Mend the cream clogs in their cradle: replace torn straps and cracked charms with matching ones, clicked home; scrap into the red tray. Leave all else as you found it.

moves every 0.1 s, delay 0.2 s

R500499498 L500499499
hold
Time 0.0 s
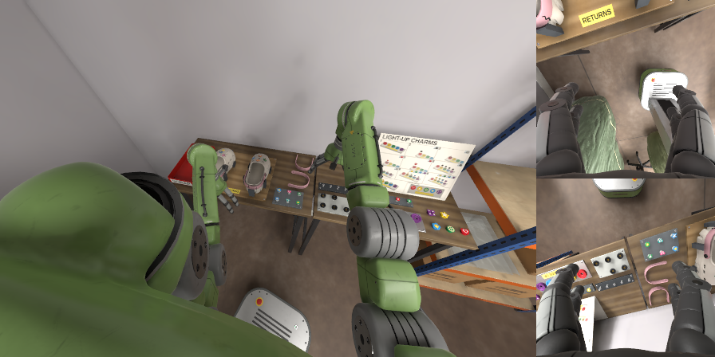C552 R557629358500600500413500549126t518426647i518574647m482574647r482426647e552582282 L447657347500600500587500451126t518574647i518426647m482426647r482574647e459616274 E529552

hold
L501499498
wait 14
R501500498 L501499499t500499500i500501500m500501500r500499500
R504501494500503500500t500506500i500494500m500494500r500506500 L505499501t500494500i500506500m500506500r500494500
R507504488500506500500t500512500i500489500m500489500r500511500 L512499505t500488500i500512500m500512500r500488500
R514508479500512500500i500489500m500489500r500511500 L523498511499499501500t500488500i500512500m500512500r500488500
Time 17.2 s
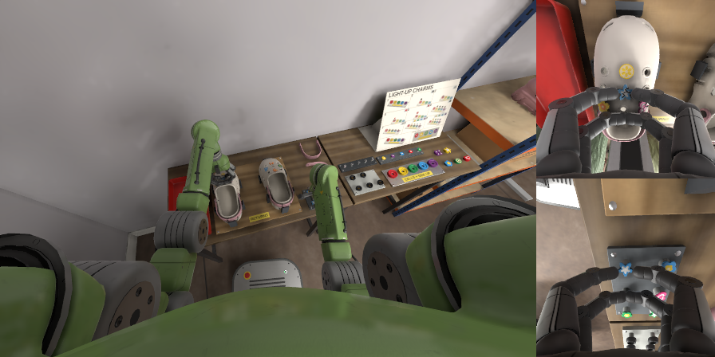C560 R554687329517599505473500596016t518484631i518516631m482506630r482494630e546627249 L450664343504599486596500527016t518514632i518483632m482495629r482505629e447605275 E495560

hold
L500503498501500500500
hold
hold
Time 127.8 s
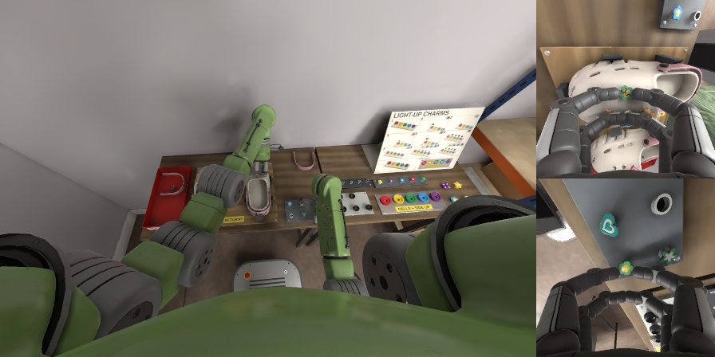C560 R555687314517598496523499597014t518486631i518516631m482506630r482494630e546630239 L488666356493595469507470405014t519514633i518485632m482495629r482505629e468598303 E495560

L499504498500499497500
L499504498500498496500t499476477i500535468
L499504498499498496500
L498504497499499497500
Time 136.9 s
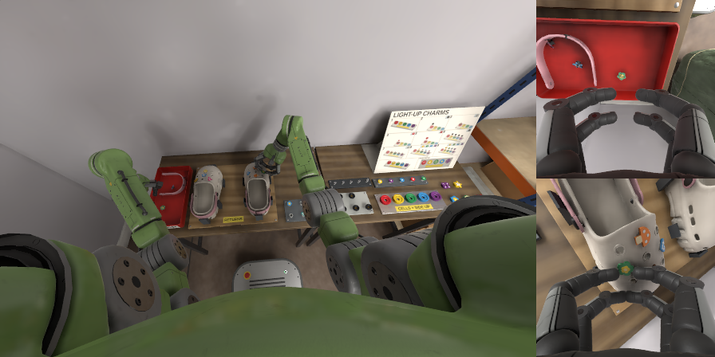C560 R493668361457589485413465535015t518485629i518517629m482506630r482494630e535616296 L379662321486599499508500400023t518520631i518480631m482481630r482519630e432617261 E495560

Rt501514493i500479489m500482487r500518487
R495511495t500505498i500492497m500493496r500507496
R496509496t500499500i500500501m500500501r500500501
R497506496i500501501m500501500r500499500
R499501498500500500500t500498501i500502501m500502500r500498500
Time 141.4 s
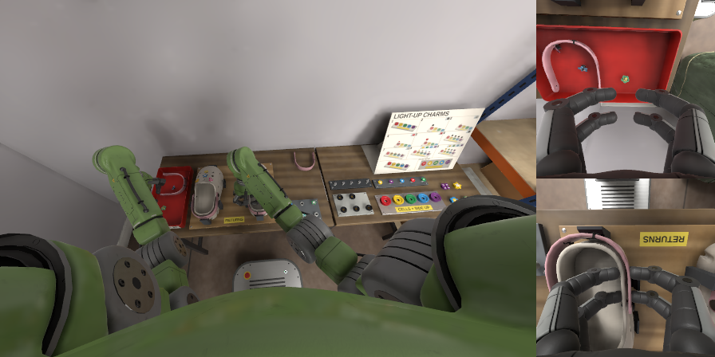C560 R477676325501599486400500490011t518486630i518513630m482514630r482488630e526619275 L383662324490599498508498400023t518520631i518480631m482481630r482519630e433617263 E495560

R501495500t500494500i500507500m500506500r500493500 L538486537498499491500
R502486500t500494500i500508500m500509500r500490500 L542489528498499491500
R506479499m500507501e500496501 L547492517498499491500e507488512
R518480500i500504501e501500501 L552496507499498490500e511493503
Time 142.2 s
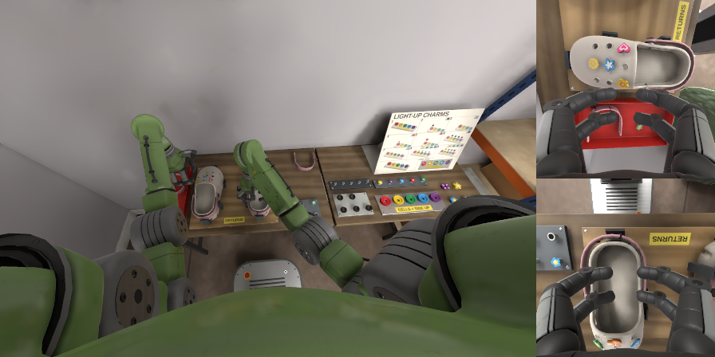C560 R489668326501599486400499490029t519477631i518522631m482523630r482477630e531618272 L423655343517598491510489401023t518520631i518480631m482481630r482519630e437603275 E495560

R522516502 L552501499498499491500t500499500
R509518500 L542503498499499492500t500496498i500505497m500505498r500495498e508503497
R502515500t500504500i500497500m500497500r500502500 L530505496499499493500t500498500i500502500m500501500r500499500
R500510499t500506500i500495500m500495500r500505500 L519506494499499495500t500496498i500507497m500506498r500494498
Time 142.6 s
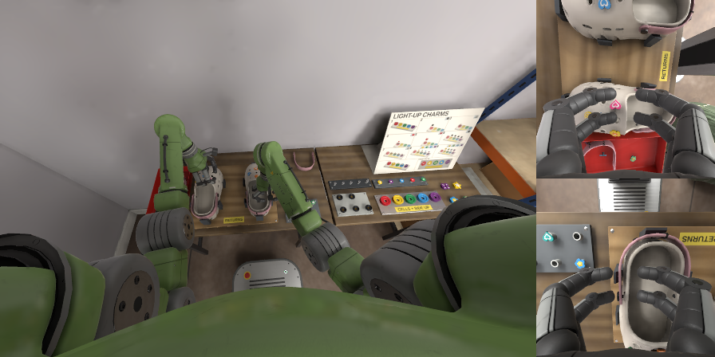C560 R499672327501599485401499490029t518477631i518522631m482523630r482477630e534620269 L442656342527596488510485402023t518519631i518481631m482481630r482519630e440601275 E495560

R500505499i500495500 L514507493499500496500t500501501i500499501m500499501r500501501
Rt500504500i500495500m500495500r500505500 L512508493499500497500i500499501
Ri500495500m500495500r500505500 L512508493499500497500
Rt500502500i500501500m500495500r500505500 L512508494
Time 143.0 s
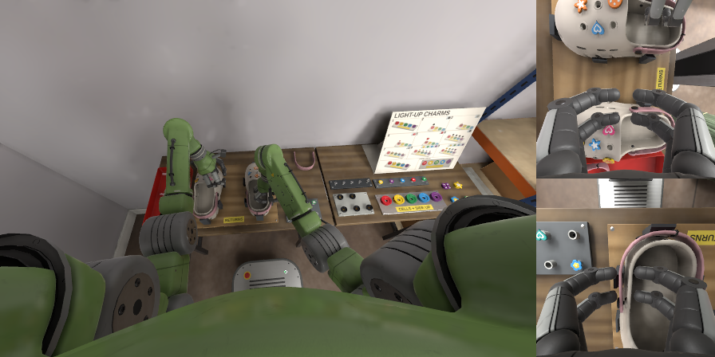C560 R499675327501599485401500490020t518482631i518518631m482518630r482481630e535622269 L450657340533594487510483402016t518516630i518485629m482485629r482515630e442602273 E495560

Rt500503500i500501500m500495500r500505500 L512508494500499498500
Rt500503499m500495500r500505500 L512508493500499497500
Rt500504500m500495500r500499500 L511508493499500497500
R500500499t500504500m500501500 L511508493499500497500
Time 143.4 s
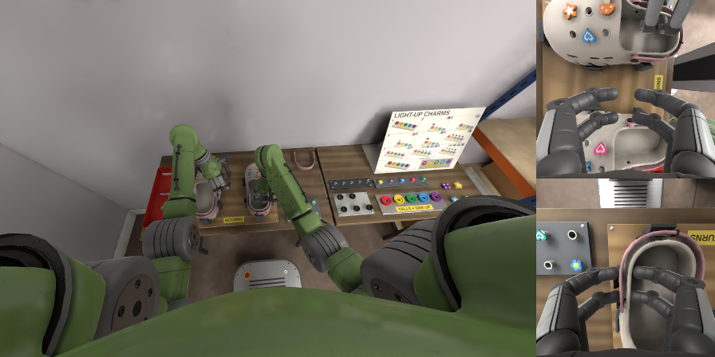C560 R499675327501599485400500490016t518486631i518518631m482513631r482486631e535622269 L456661338537592487510482402019t518518631i518483631m482483630r482517630e444604270 E495560

Rt500505496i500490495m500490494r500510494 L511507494
Rt500510492i500480488m500481487r500520488 L512508494499500498500
Rt500515488i500474482m500474481r500526482 L512509494499500497500
Rt500513490i500476484r500524484 L513512494
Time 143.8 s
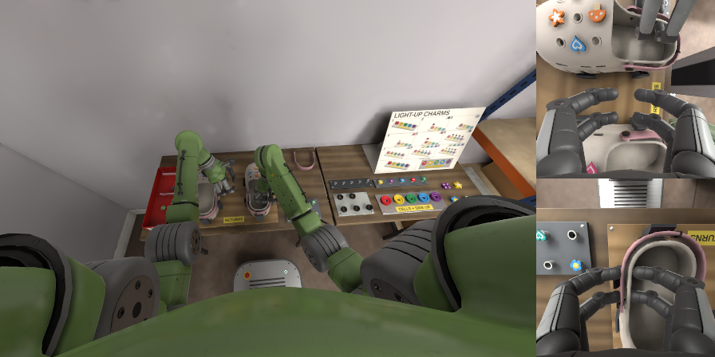C560 R499675327501599485401500490011t518488630i518516630m482512630r482487630e535622269 L460664336539591486510480402019t518518631i518483631m482483630r482517630e444606268 E495560

L514514494500499499500
L512513495
L509510496500500499500
L505506498
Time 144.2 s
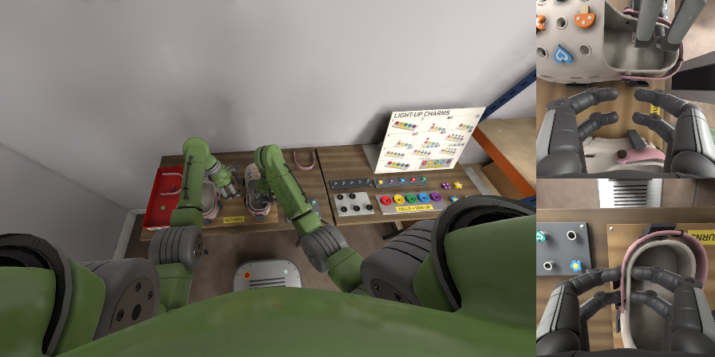C560 R499675327501599485400500491010t518489629i518515630m482511630r482488629e535622269 L466670334542590485510479403019t518518631i518483631m482483630r482517630e446609266 E495560

hold
hold
hold
hold
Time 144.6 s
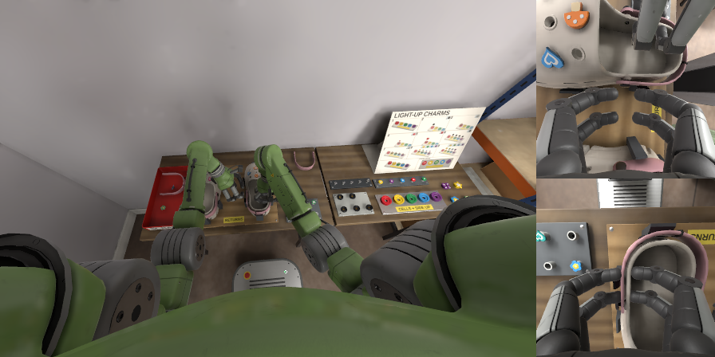C560 R499675327501599485400500491010t518489629i518515630m482511630r482488629e535622269 L467672333542589485509479403019t518518631i518483631m482483630r482517630e446610266 E495560

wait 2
Rt501508495i500486492m500485491r500514492
Rt500501500i500498500m500498500r500502500
R501499499500499500500t500499500i500501500m500501500r500499500
Rt500498500i500502500
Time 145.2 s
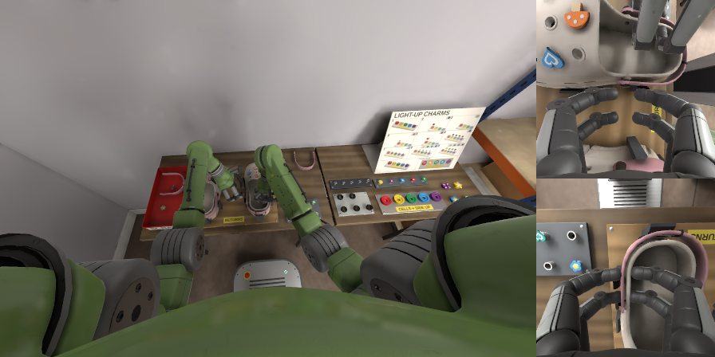C560 R499675327501599485400500491010t518489629i518515630m482511630r482488629e535622269 L467672333542589485509479403019t518518631i518483631m482483630r482517630e446610266 E495560

R501499499500502500500t500497499i500502499m500502499r500498499
R501497500499505501500t500497500i500502500m500502500r500497500
R501492500499513502500t500492501i500508500m500510500r500491501
R501487499498521502500t500492501i500507501m500511500r500492501
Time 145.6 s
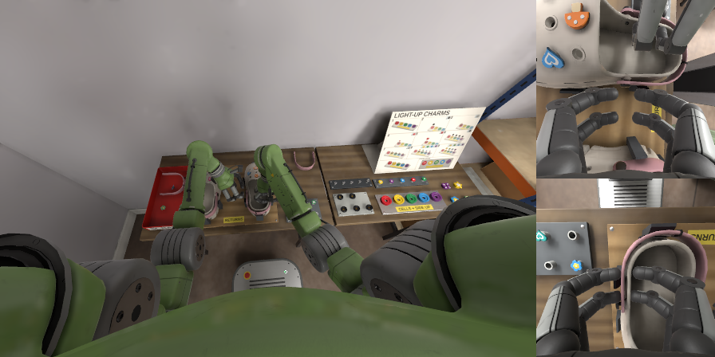C560 R499675327501599485400500492014t518487630i518517630m482514630r482486630e535622269 L467672333542589485509479403019t518518631i518483631m482483630r482517630e446610266 E495560

R502484499497529502500i500504501
R503484500496532503500t501502500i500496500m500498500r500502500e505497501
R505487500495531503500r500504500
R508491501495527502500i500495500m500495500
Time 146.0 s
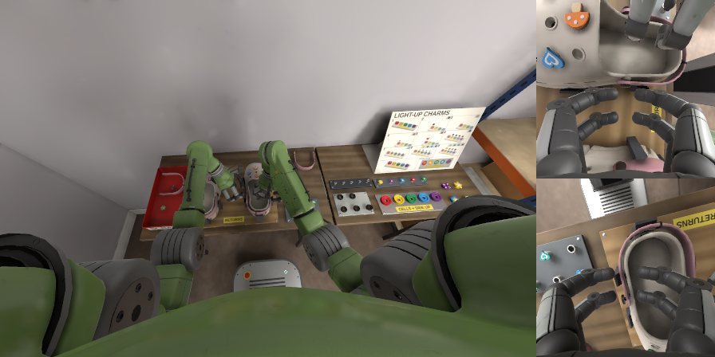C560 R499670327494598483402498519028t518479630i518523631m482524631r482478630e536622270 L467672333542589485509479403019t518518631i518483631m482483630r482517630e446610266 E495560

R511496501495523501500i500498499m500498499r500502499
R512498502495522501500t500506497i500491495m500491495r500509495
R512499504494523501500t500499500i500497499m500497499r500503499
R512499507494524502500t500505497i500489495m500489495r500511495
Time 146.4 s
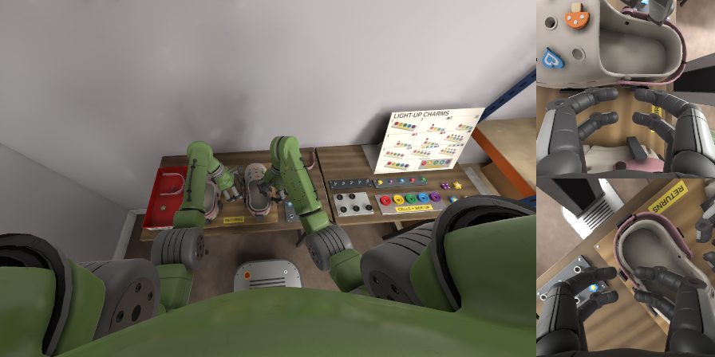C560 R502667328483597481420498560019t519483630i518518630m482519630r482482630e539623269 L467673333542589485509479403019t518518631i518483631m482483630r482517630e446610266 E495560

R511500511492528502500t500497502i500504503m500503503r500496503
R510502514490531501500r500495503
R510503516488533501500
R509504516488531501500
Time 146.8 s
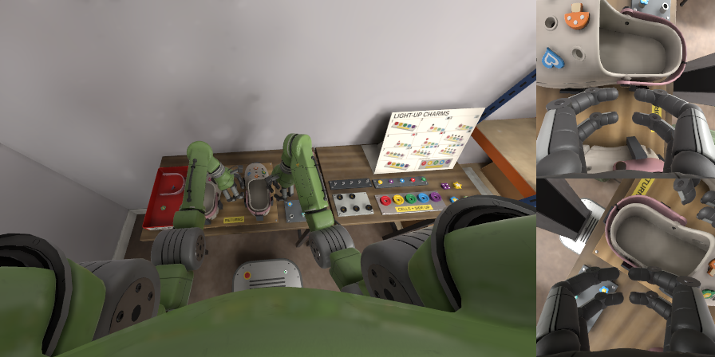C560 R506667331474594479443503582009t519486628i518511627m482512627r482490627e540625271 L467673333542589485509479403019t518518631i518483631m482483630r482517630e446610266 E495560

R504507511490525501500
R499510505493517501500
R495511500496509500500
R495508498
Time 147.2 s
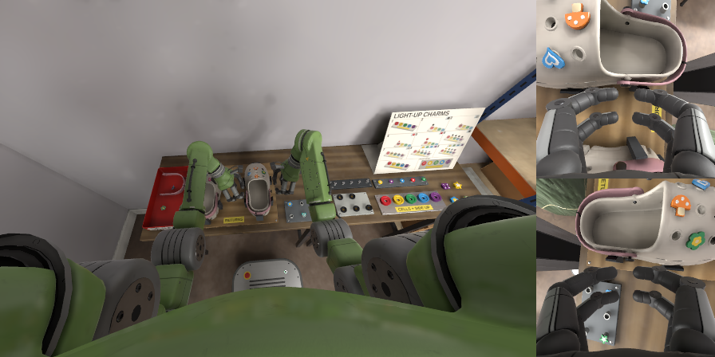C560 R509669337464590477483518597019t519482631i518517631m482517631r482483631e542628277 L467673333542589485509479403019t518518631i518483631m482483630r482517630e446610266 E495560

R497504498
hold
R500500499
hold
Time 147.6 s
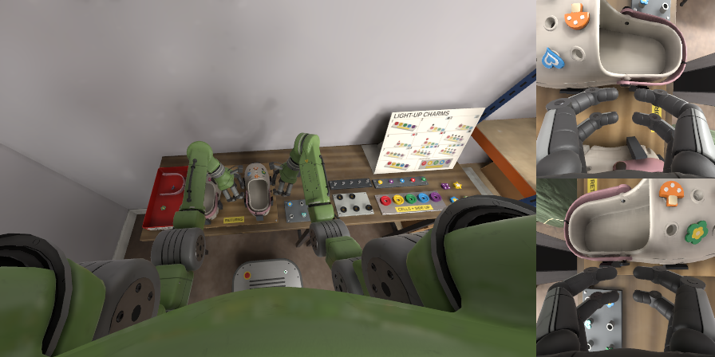C560 R507673338462589477490521597019t519482631i518517631m482517631r482483631e542631277 L467673333542589485509479403019t518518631i518483631m482483630r482517630e446610266 E495560

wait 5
R499502498 L500500499
R498506497 L500502499
R497509496 L501504499
R496509496501501500500t500504500i500497500m500497500r500503500 L501505498501500500500
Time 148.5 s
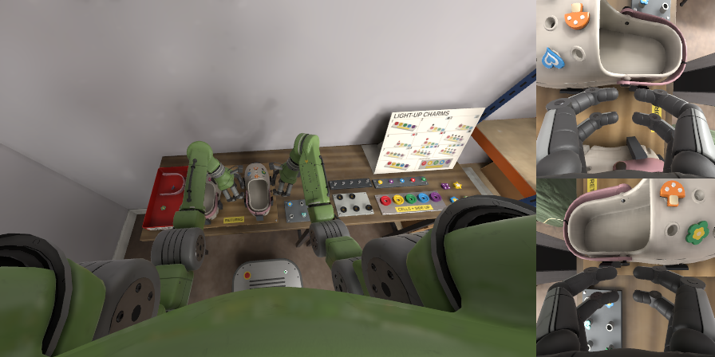C560 R507674337462589477490521597019t519482631i518517631m482517631r482483631e542632277 L467673333542589485509479403019t518518631i518483631m482483630r482517630e446610266 E495560

R497507497t500506500i500495500m500495500r500505500 L501505498
R498504498t500506500m500495500r500505500 L501505498
Ri500495500m500495500r500505500 L502504499
R500500499t500498500i500495500m500495500r500505500 L503504498
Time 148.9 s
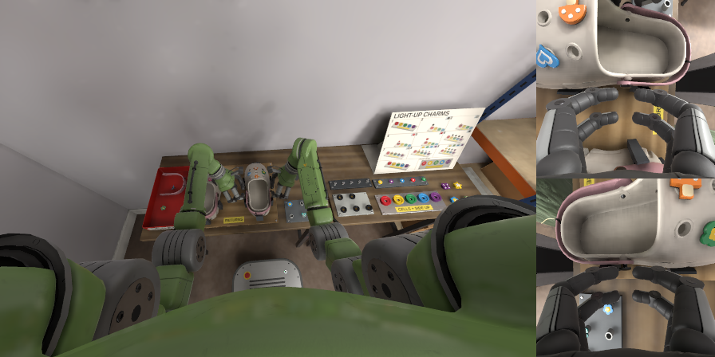C560 R506677336462590477491521597014t519485631i518516631m482515631r482485631e542633275 L467675333542589485509479403019t518518631i518483631m482483630r482517630e446611265 E495560

Ri500500499m500495500r500505500 L503503498
Ri500500499m500495500r500505500 L503503499
Rm500495500r500505500 L503501499
Rt500502499i500497499m500498499r500502499 Lt500497500i500503500m500502500r500497500
